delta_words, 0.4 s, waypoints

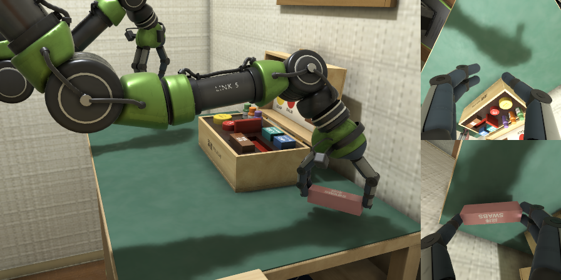R 234 340 645, 12 98 15, -84 2 54, 94, tips 0 -56 146, 12 56 147, -12 56 147. L -159 206 1064, 0 100 0, 58 0 82, 36, tips 0 27 145, 12 -26 146, -12 -26 146. Base. Camera 397, 0 34 94, 100 0 0

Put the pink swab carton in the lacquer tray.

R left 34 up 67 away 31 cw 10 close 15t500509501i500493501m500492501 L right 0 tipaway 0 open 1t500500500i500500500m500500500 B500500500
